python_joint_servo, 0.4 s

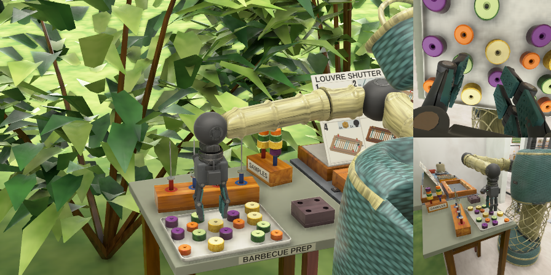R joints 100 6 86 98 99 86 -81, 605 242 83, 0 0 -100, -13 -99 0, 50. Torso joints 568. Camera -918 760 891, 89 -30 -35, -32 -95 -1
arm.servo_j([1.747, 0.101, 1.502, 1.717, 1.734, 1.497, -1.409])
arm.gripper.move(0.050)
torso.move(0.568)

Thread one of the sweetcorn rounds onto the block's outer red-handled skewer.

arm.servo_j([1.726, 0.086, 1.494, 1.830, 1.709, 1.472, -1.282])
